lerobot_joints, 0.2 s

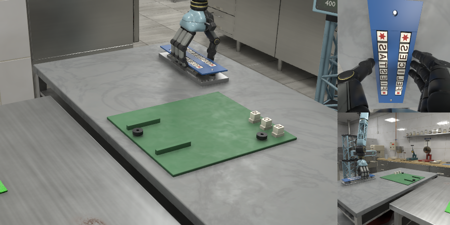R joints 37 43 -14 120 29 19 -53, 425 -417 54, 1 -2 -100, 93 -38 2, 95, tips 0 -62 176, 30 55 178, 0 55 178, -30 55 178. Torso joints 654. Camera 1883 733 702, -68 -60 -42, -66 75 2
{"j1.pos": 37.3, "j2.pos": 42.9, "j3.pos": -13.6, "j4.pos": 120.3, "j5.pos": 29.4, "j6.pos": 18.5, "j7.pos": -53.1, "grip.pos": 62, "thumb_x.pos": 0.0, "thumb_y.pos": -62.5, "thumb_z.pos": 175.8, "index_x.pos": 30.3, "index_y.pos": 55.2, "index_z.pos": 178.1, "middle_x.pos": 0.0, "middle_y.pos": 55.4, "middle_z.pos": 178.2, "ring_x.pos": -30.3, "ring_y.pos": 55.4, "ring_z.pos": 178.2, "t1.pos": 654.1}

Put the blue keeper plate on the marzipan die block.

{"j1.pos": 37.6, "j2.pos": 43.4, "j3.pos": -13.2, "j4.pos": 120.2, "j5.pos": 29.5, "j6.pos": 17.9, "j7.pos": -53.2, "grip.pos": 52, "thumb_x.pos": 0.0, "thumb_y.pos": -42.9, "thumb_z.pos": 175.6, "index_x.pos": 30.3, "index_y.pos": 44.6, "index_z.pos": 178.0, "middle_x.pos": 0.0, "middle_y.pos": 45.2, "middle_z.pos": 178.0, "ring_x.pos": -30.3, "ring_y.pos": 43.9, "ring_z.pos": 177.5, "t1.pos": 654.2}
